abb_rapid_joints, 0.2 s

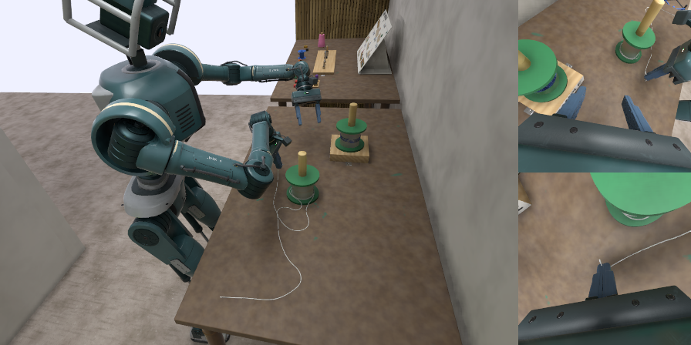R joints 57 -4 -87 87 -137 90 113, 378 129 52, 25 6 -97, -38 -91 -16, 0. L joints 47 54 -44 80 -75 79 -70, 510 274 150, 8 -67 -74, -99 -12 1, 65. Torso joints 436. Base. Camera 378 -815 765, -7 78 -62, 100 1 -9
T_ROB_R: MoveAbsJ [57.3,-4.5,-87.1,87.4,-137.3,89.6,113.1], vmax, fine, tool0;
T_ROB_R: g_MoveTo 0.0;
T_ROB_L: MoveAbsJ [47.3,54.4,-44.3,80.1,-75.0,78.8,-70.2], vmax, fine, tool0;
T_ROB_L: g_MoveTo 65.5;
Set_torso [436.1];
Set_base [0.0,0.0,0.0];

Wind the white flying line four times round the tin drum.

T_ROB_R: MoveAbsJ [59.4,-10.5,-85.5,73.5,-136.7,84.1,106.8], vmax, fine, tool0;
T_ROB_R: g_MoveTo 0.4;
Set_base [-0.1,0.1,0.0];
